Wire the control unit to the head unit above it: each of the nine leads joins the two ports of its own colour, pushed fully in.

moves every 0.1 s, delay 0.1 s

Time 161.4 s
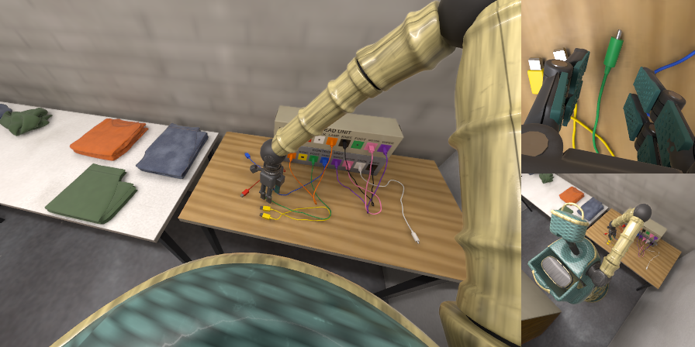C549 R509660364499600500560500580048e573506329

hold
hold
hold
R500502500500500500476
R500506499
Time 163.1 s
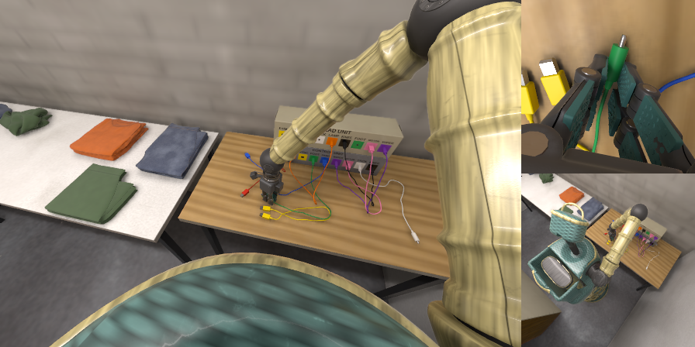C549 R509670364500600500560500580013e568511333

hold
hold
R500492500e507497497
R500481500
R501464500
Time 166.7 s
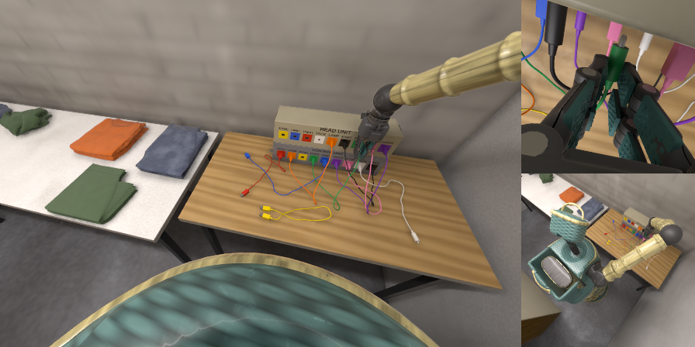C549 R601630393500600502597500478012e622497300

R498499502500501499500
R499499504
R500499505
R501500505
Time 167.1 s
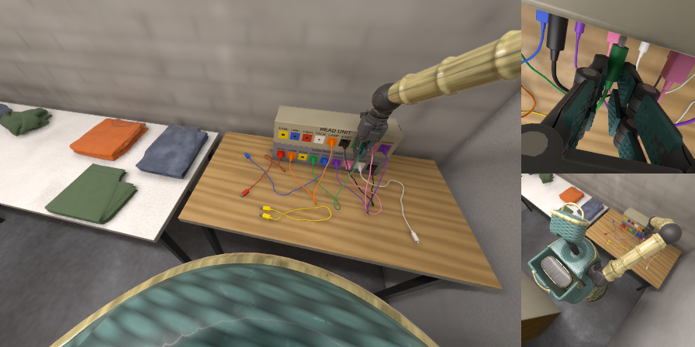C549 R601629394501600502597499477012e621497301

R501500505
R501500505
R501499506
R501500508e504505501
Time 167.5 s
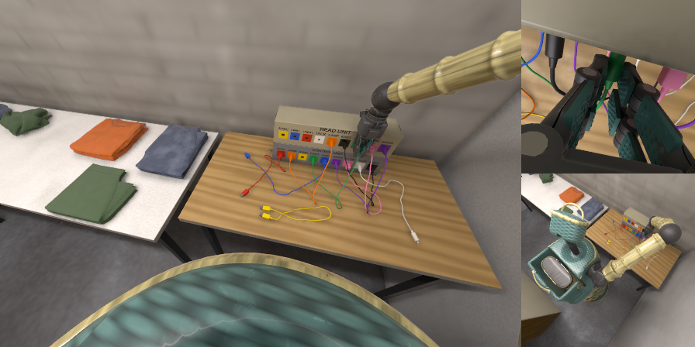C549 R601629396501600501597499477012e621498302

R501500508e504505502
R501500509e501504502
R502500511e499504504
R502500512
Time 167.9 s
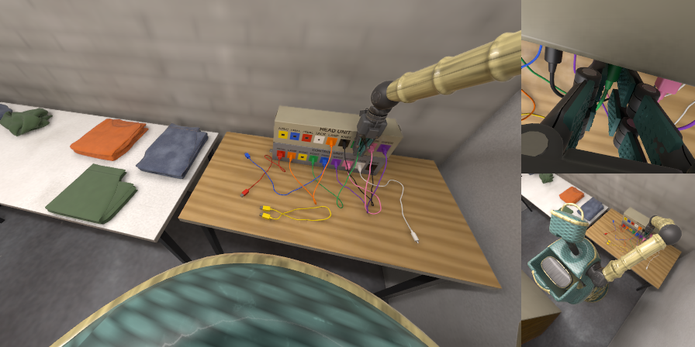C549 R602629398501600501597499477012e621499303

R502500512
R502500514
R503500516
R500502503500500500500
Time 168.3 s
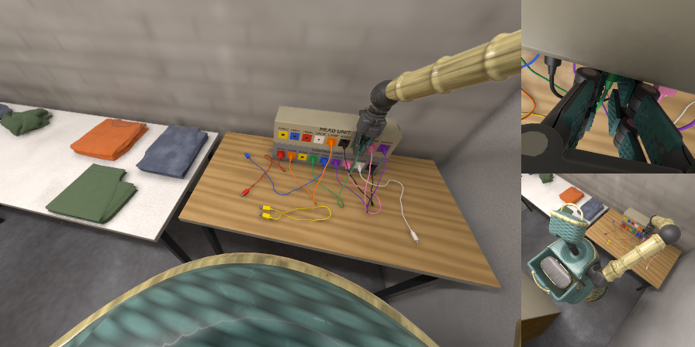C549 R602629399501600499597499477012e621501305

R500501503502500500500
hold
R499501503
R499501504
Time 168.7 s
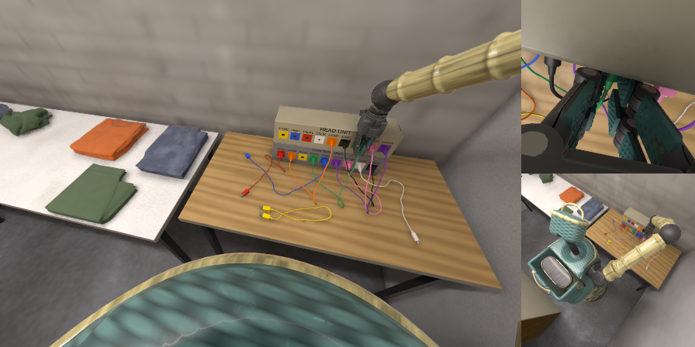C549 R602629398501600499597499477012e621500304

R500501503
R500501503502500500500
R499500502
R499500501502500500515
R499500500
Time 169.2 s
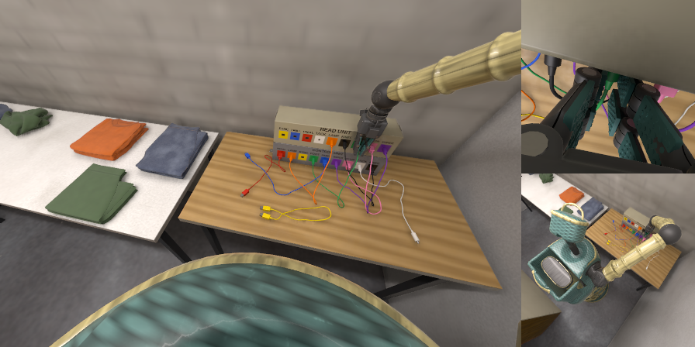C549 R602629398501600501597500477012e621500303

hold
R499499499
R499497499
R499491497
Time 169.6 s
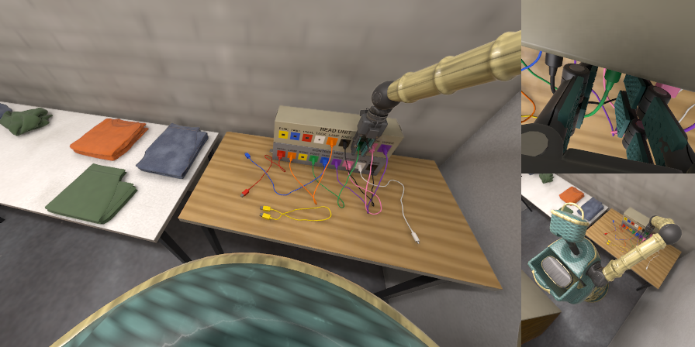C549 R602629397501600502597500477028e621499302

R498484494
R487477485500495500500
R471473474500488500520e499478478
R458481467501482500500e497479480
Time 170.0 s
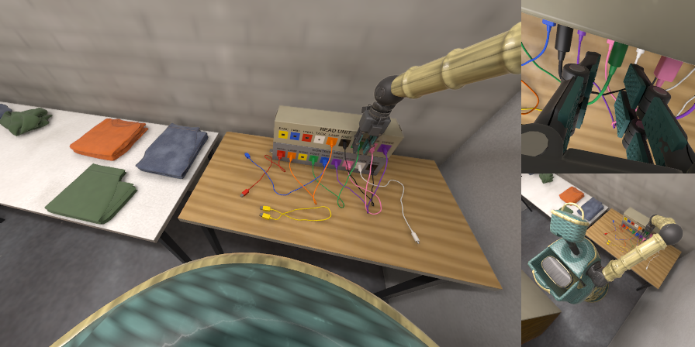C549 R599623394500600502598500479028e621494298

R449495464501478500500e494484487
R445508466501476500500e491490496
R445515468500475500500e490495503
R445518468500475501500
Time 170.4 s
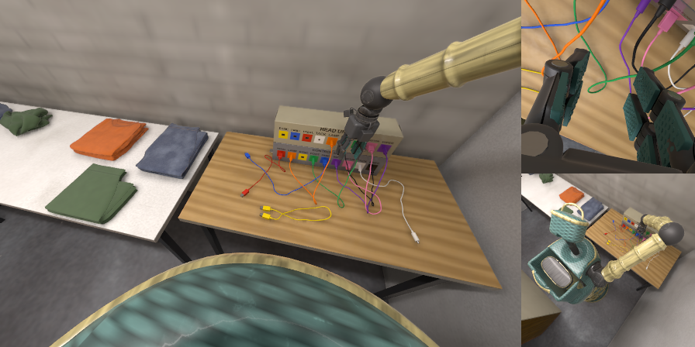C549 R579620379500600505599499510048e618486292

R444520468501475502500
R445522469501475501500
R446524470500475501500e480505520
R448528470500475502500e480509524
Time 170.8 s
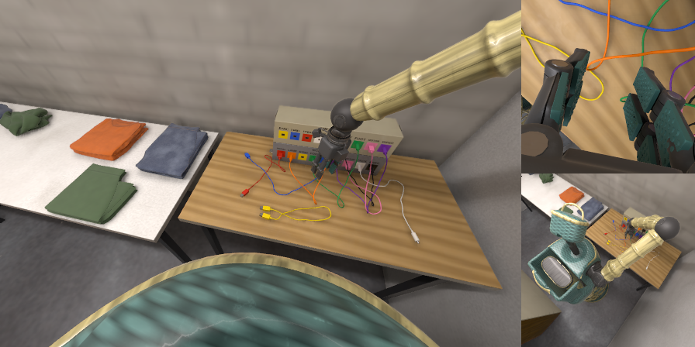C549 R555628366498600506588499547048e609485297

R450530470500476502500e474510526
R451532471501476502500e468512529
R452535471501475502500e464515531
R455538473500476502500e459517532
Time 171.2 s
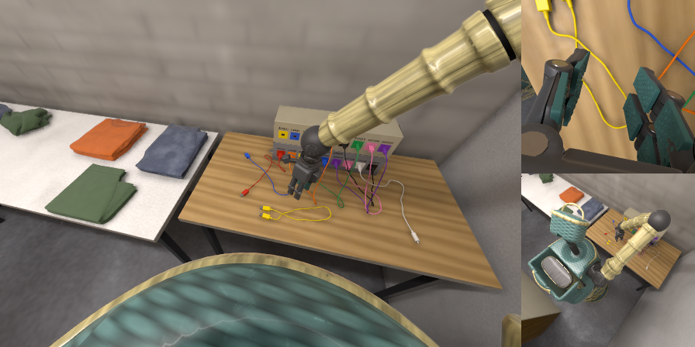C549 R532641353495600505565500576048e597489309

R460539474500478501500e455519531
R469532480500484501500
R479522487500492501500
R490511493500497501500
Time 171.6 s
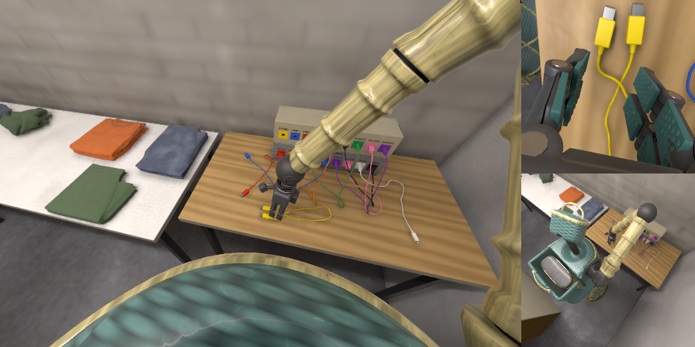C549 R515657342492600503538501592048e578496321

R497504497
hold
hold
hold
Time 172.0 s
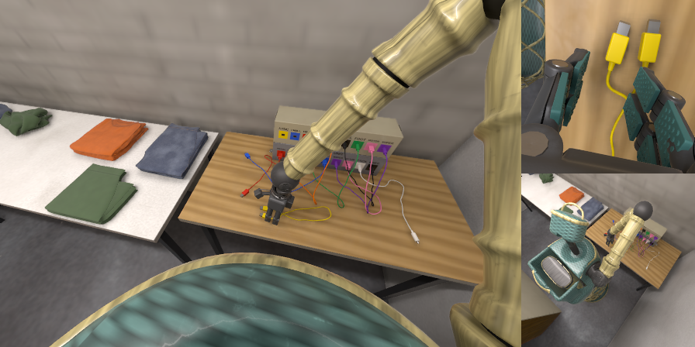C549 R512660340491600503536501593048e573497323

hold
hold
R501499500
hold
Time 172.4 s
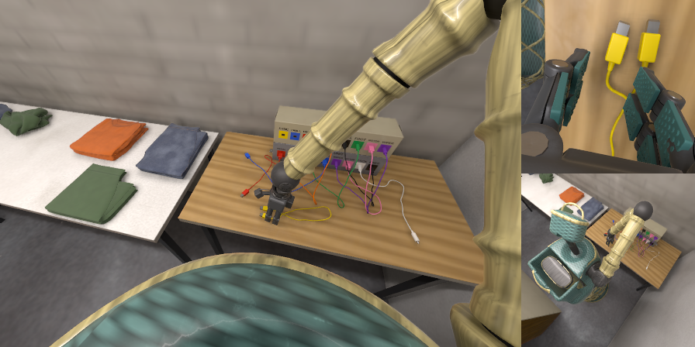C549 R513660340491600503536501593048e574497323

hold
R500504501500500498478
R500509501500500497500
R499515501499500497500
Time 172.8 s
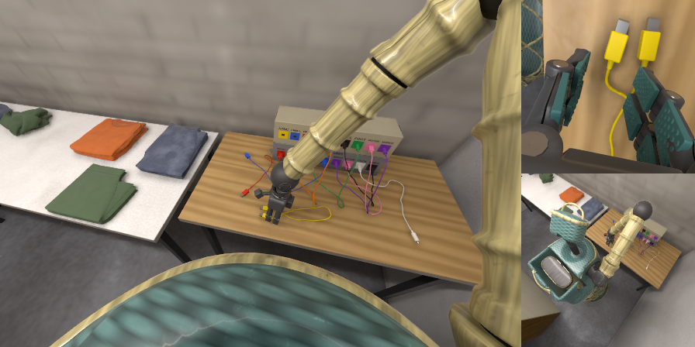C549 R513661340493600503536500593040e572497324

R499519501499501497500
R500517500
R500511499500500499500e488507505
R499505500e495503502
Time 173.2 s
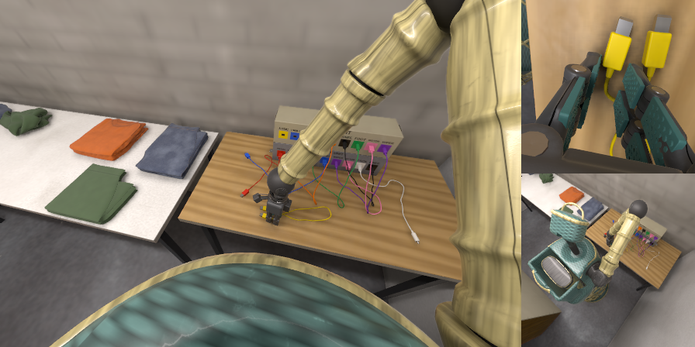C549 R513668340496600501537500593026e565501327

R500501500e498501501
Re500501501
R500501500500500500474
hold
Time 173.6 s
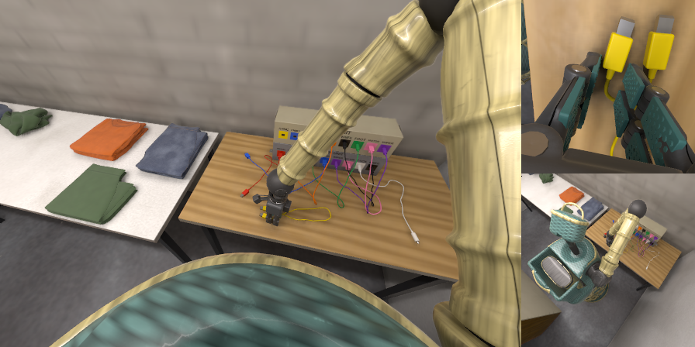C549 R513669340496600502537500593026e564502328

hold
hold
hold
hold
R499493500
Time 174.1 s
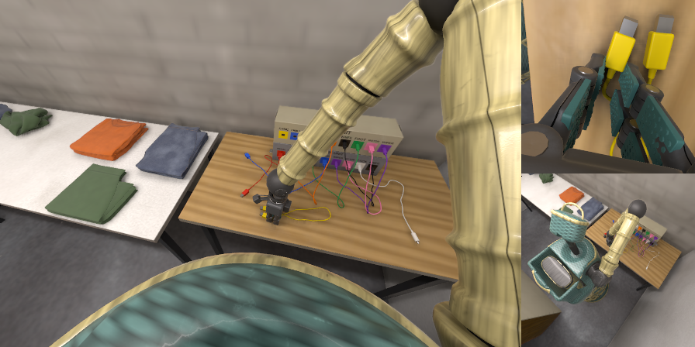C549 R513669340497600502536500593017e564502328

R500482500500501500500
R501466502500507500500e525480482
R503453505500515501500e534474475
R508445513500522501500e539471469
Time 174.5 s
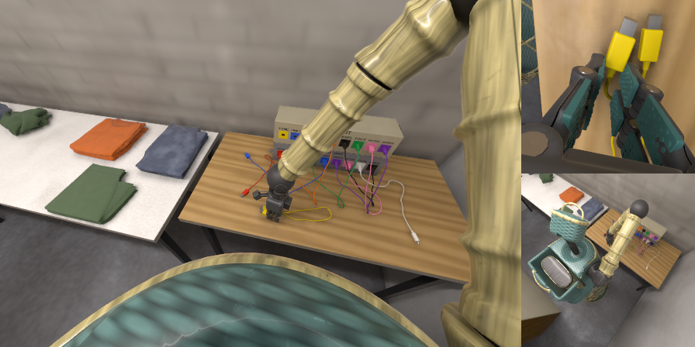C549 R513661341497600502541499591017e569497324

R513445522500527501500e538473468
R518449531500528501500e535479471
R522454538500529501500e529484475
R525461543501529500500e522489480
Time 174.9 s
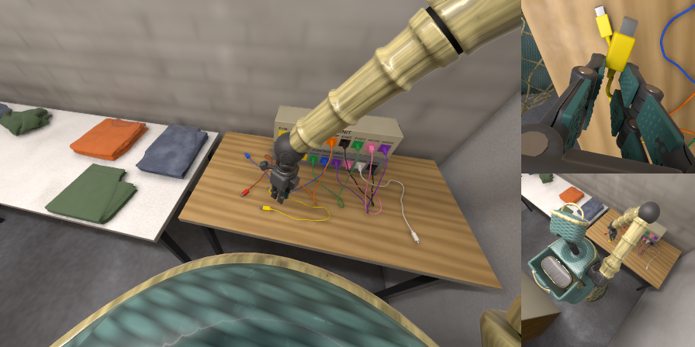C549 R518638350496600504571500570017e584485310

R527466547501529500500e515492485
R528471549501529500500e508495491
R529476551501529500500e502497496
R530486553502529499500e496502505
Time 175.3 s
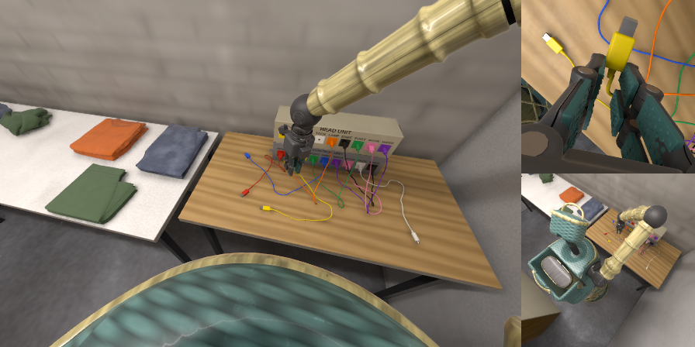C549 R530622369497600506594501533017e592482304

R530499553502528499500
R527520548502526499500
R522539540502521500500
R515554528502512499500e487533533
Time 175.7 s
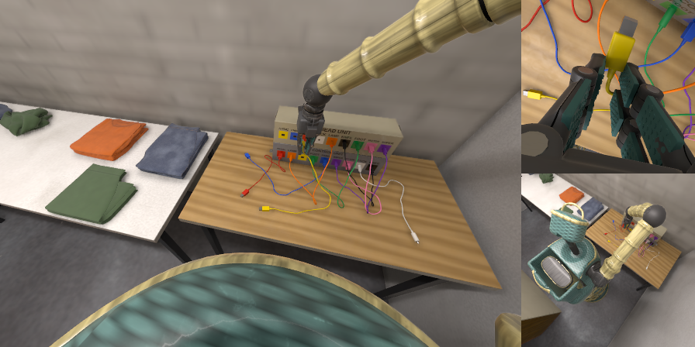C549 R543622392500600507600500491017e590486309

R509561518501505499500
R504561509
R501555504
R499541501
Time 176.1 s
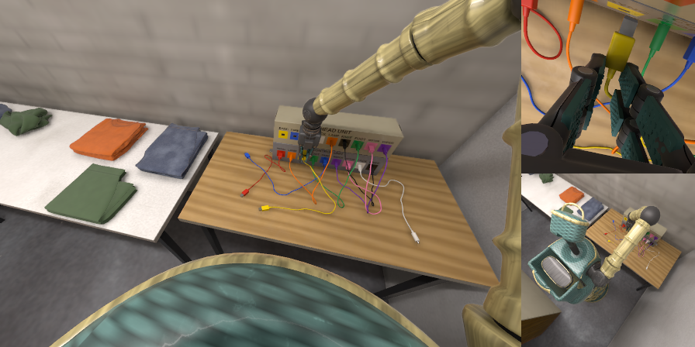C549 R548646401502600508598500479017e585501323

R499526500
R499512499
hold
hold
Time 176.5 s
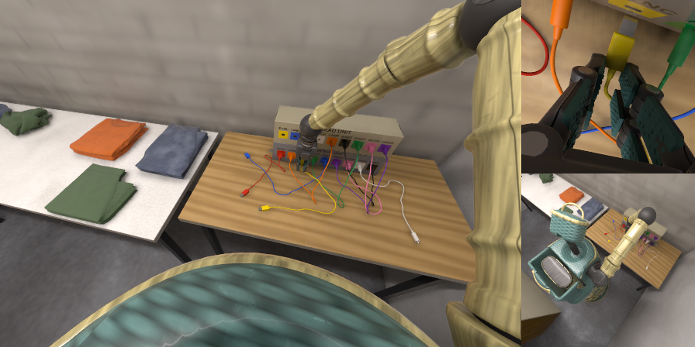C549 R548659401502600508598500480017e582508329

hold
R500500500
R500500501
R500500503500501500500
R500499505
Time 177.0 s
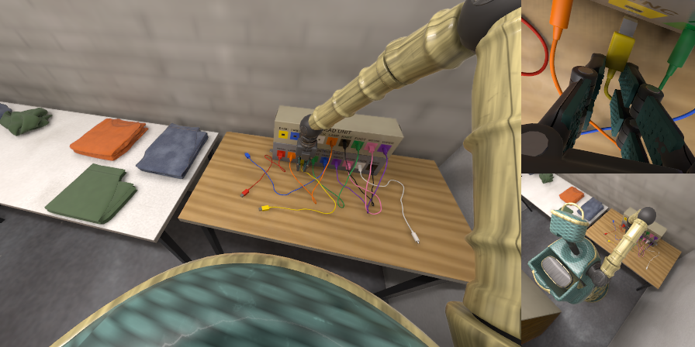C549 R548659402502600508598500480017e582508329

R500499506e505504501
R501500506
R502500505
R501500505501500500500
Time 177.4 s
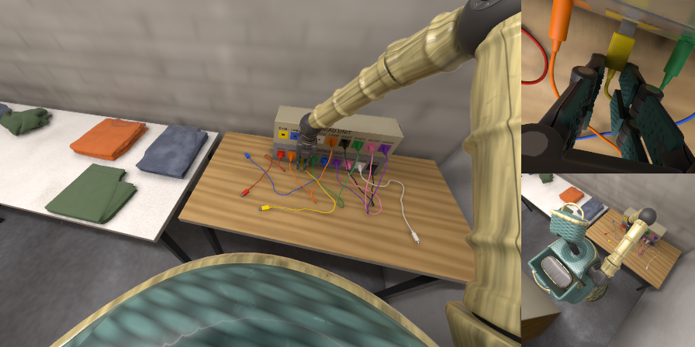C549 R548658404502600508598500479017e583510329

R501500507
R501500508
R502500510
R502499511
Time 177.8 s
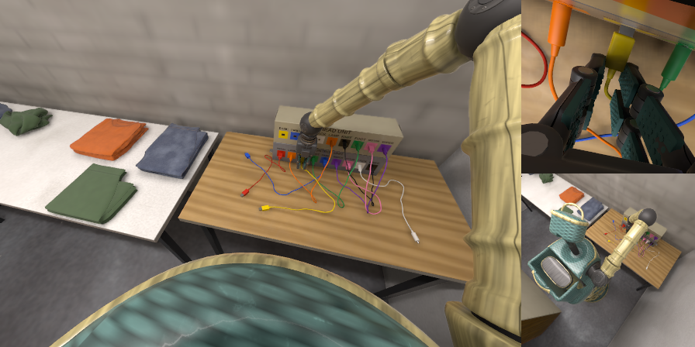C549 R549658405502600508598500479017e584511330

R502500512
R503500514503500500500
R503500516
R504500517
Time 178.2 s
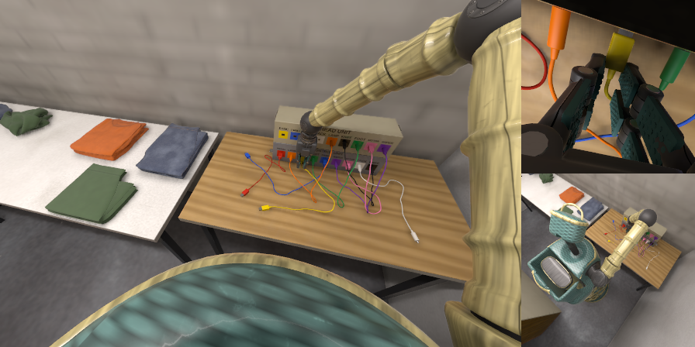C549 R549658407501600507598500479017e585512331

R504500519
R504500517
R500502501500500500500
hold
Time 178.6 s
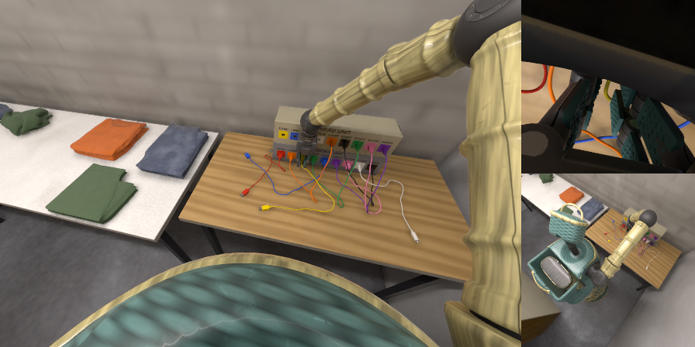C549 R549658408501600506598500479017e585514332

hold
hold
hold
hold
R500502500500500500514
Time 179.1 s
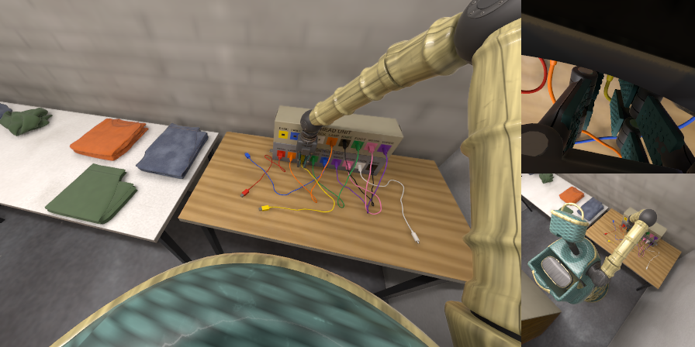C549 R549658407501600506598500479017e585512330

hold
R499501499
R499497499
R499489498
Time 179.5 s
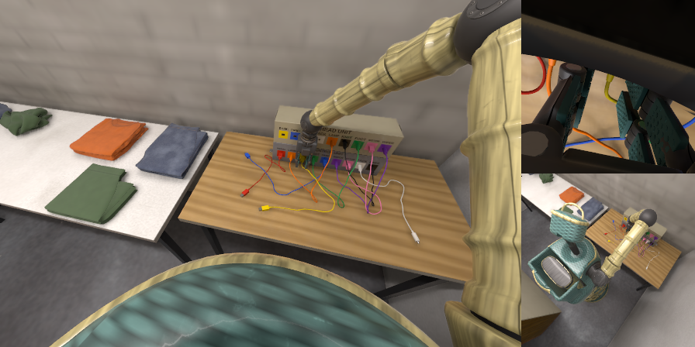C549 R549658407501600506598500479031e585512330

R499479498
R498462496e507477484
R498447492499498500517e511469476
R495439488499489500500e517467472
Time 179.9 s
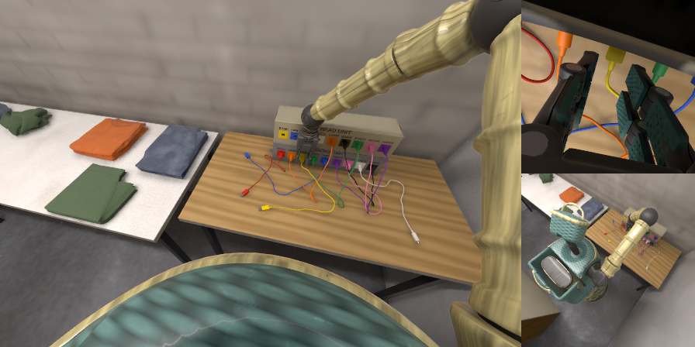C549 R548649406501600507598500479031e586506326

R491440483499478500500e523471471
R484449475498470500500e525477472
R477461467498465500500e523484476
R471483460498462500500
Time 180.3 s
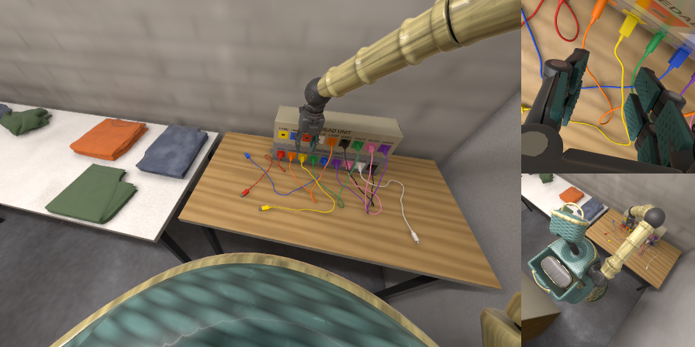C549 R544624398500600506600500507048e594493314

R467505456498460500500
R466523457498459499500e506511507
R468532461498460499500
R470537463498460499500
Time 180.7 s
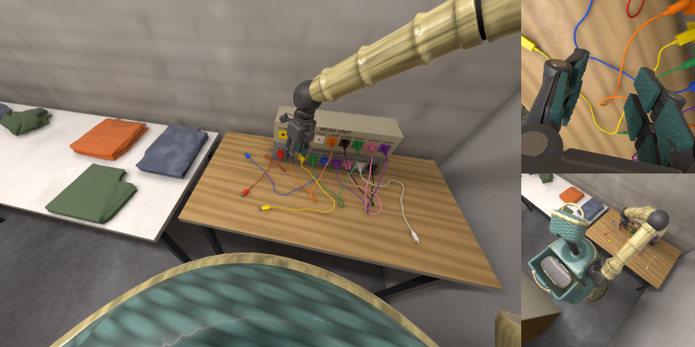C549 R531623381498600504579499562048e599492311

R471538463498460500500e494522520
R472540464499460499500e492524522
R473541466499461499500
R476543470499462499500
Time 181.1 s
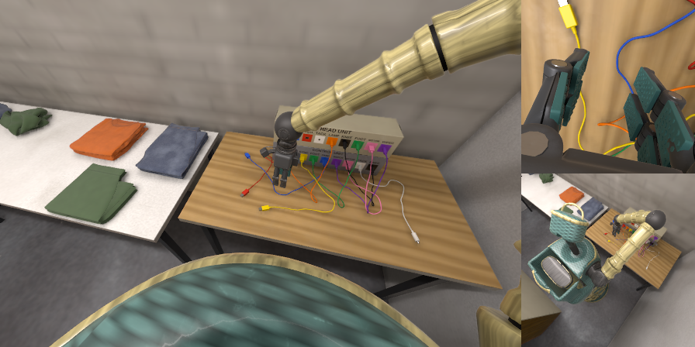C549 R519640365499600501529499596048e595501320

R480542475500466499500e482527523
R488534484500478500500e487523518
R495524493500489500500
R499512498
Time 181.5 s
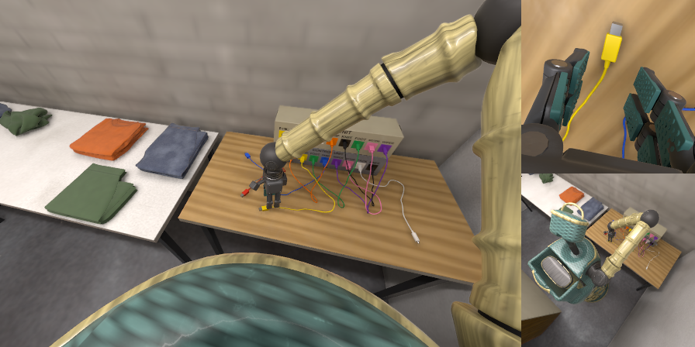C549 R510658354501600500482500598048e588512329

hold
hold
hold
R500504500500501501479
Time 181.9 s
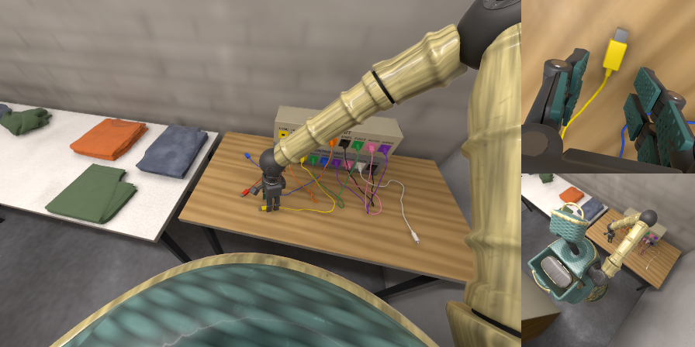C549 R510661354501600500478500598048e586514331

R500509501
R501515501
R501519501499501500500
R500516500e498513507
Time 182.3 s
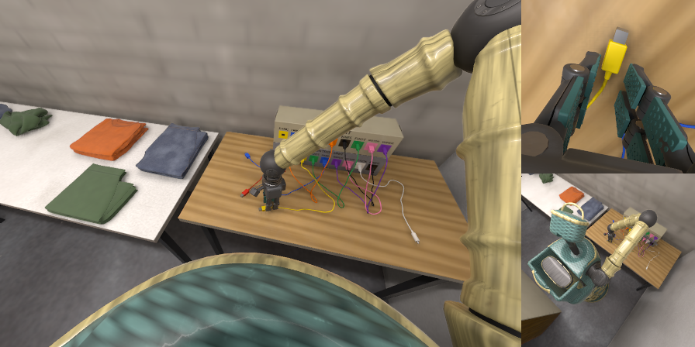C549 R510665354500600500479500598027e585516332

R500511500e499509504
R500505500e499503502
Re499499500
hold
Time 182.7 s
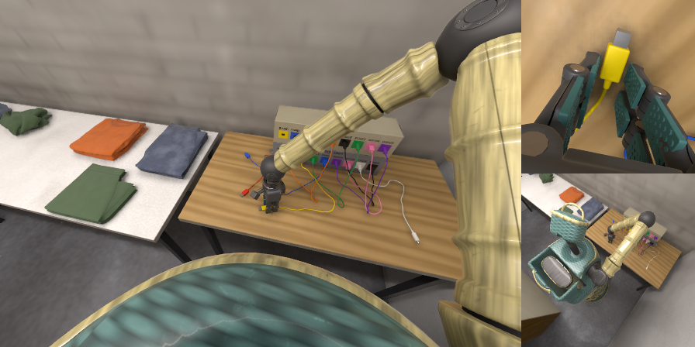C549 R510670354500600499480500598027e584519334

R500501500500500500473
hold
hold
hold
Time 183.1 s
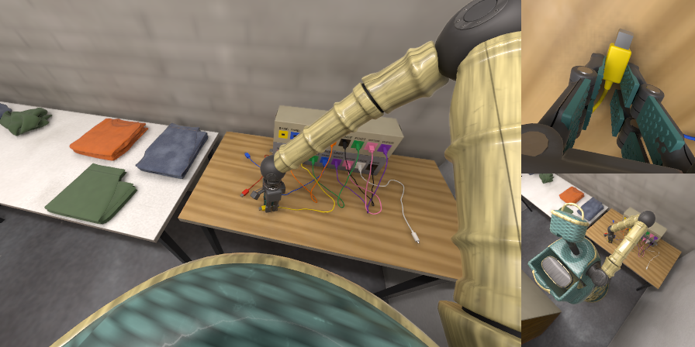C549 R510670354500600500480500598018e584519334

hold
hold
R499492499
R500481500500502500500e507488493
R500464502500511500500e511476485
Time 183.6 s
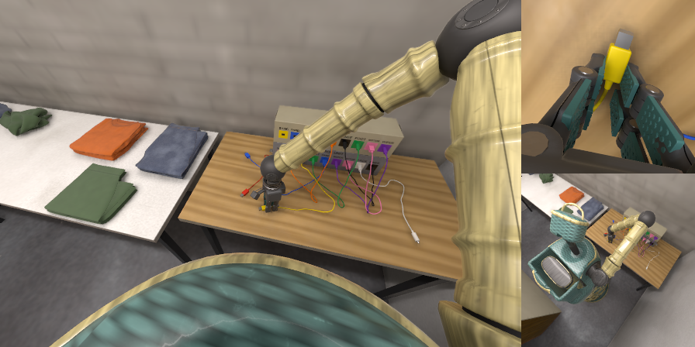C549 R510668354500600500480500598017e584518333

R501452506500522500500e512468479
R503447514500534500500e510465476
R504448523500543500500e506466476
R506455534500548500500e500472481
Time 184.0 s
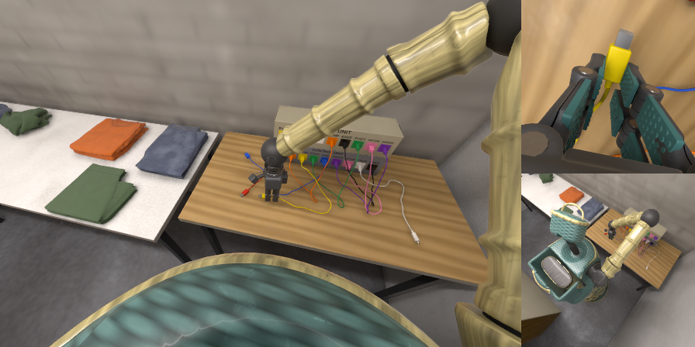C549 R511650357500600500511500599017e588506325

R509463542500548500500e495479486
R510471549500548500500e489485493
R511479553501548500500e484491498
R511485556501548500500e479496503
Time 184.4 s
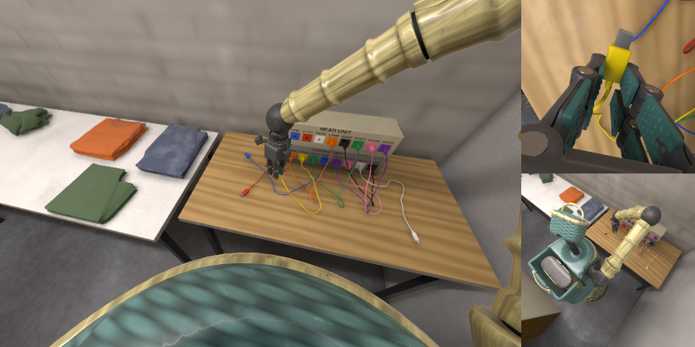C549 R514633374499600500575501567017e587496319

R512492556501547500500e476502508
R512497553501544499500e475506511
R511501548502538499500e476509512
R508502536502525499500e484510511
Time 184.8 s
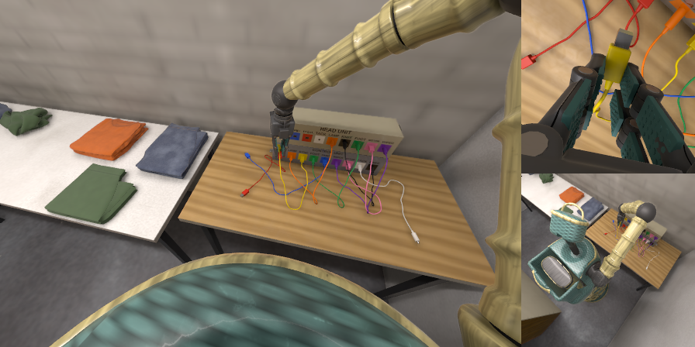C549 R520628398500600500600500502017e577497322

R505502524501511499500e492509508
R503502511501503500500e497505504
hold
hold
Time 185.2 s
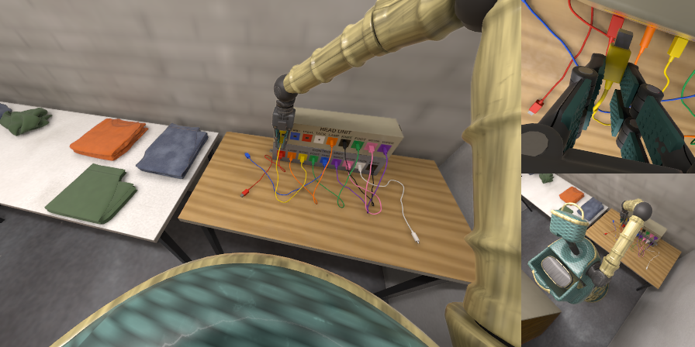C549 R522629410500600501598500478017e573501326

hold
R500500500
hold
R500500501
